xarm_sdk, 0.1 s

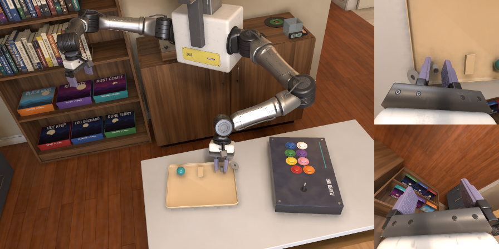R 534 -360 1090, 1 2 -100, 100 7 2, 94. L 562 332 856, 41 14 -90, 31 -95 0, 26. Base. Camera 1331 727 1860, -62 -43 -66, -50 86 -10
right.set_servo_cartesian([533.6, -360.2, 1089.8, 179.1, -0.9, 94.2])
right.set_gripper_position(850)
left.set_servo_cartesian([562.3, 331.6, 856.1, -179.9, -25.7, 18.0])
left.set_gripper_position(235)
base.move(0.0, 0.0, 0.0)

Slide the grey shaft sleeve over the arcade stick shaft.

right.set_servo_cartesian([533.6, -360.2, 1089.7, 179.1, -0.9, 94.2])
left.set_servo_cartesian([562.3, 331.6, 856.3, -179.9, -25.7, 18.0])
left.set_gripper_position(55)
